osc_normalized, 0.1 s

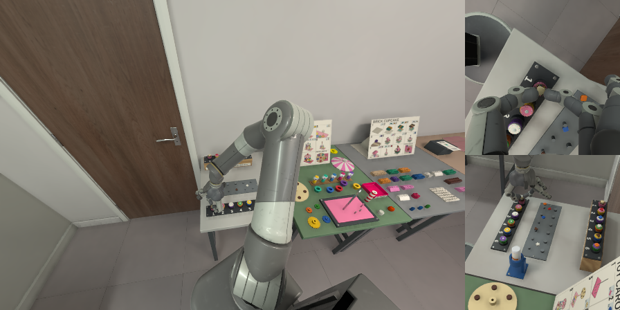R 468 -48 43, 3 18 -98, 99 10 5, 8, tips 0 -19 158, 30 115 164, 0 12 160, -30 120 161. Camera 11 111 826, 64 -41 -66, -54 -84 0

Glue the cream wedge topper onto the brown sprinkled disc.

[0.000, -0.002, -0.004, 0.000, 0.000, 0.000, 1.00, 0.000, 0.000, 0.000, 0.000, 0.000, 0.000, 0.000, 0.000, 0.000, 0.000, 0.000, 0.000]
